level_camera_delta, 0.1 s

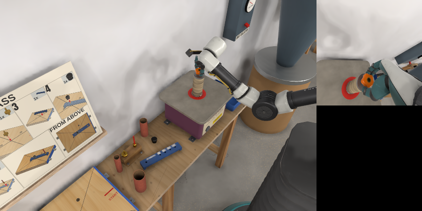R 186 760 972, -1 100 0, -14 0 99, 33, tips 15 22 124, 24 70 126, 6 70 125, -10 40 59, -21 40 54. Base. Camera 1099, -2 72 70, 100 2 0

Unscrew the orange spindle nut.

R500500500500439500485t503531490i497480494m499485494r500501498l500500499 B500500500
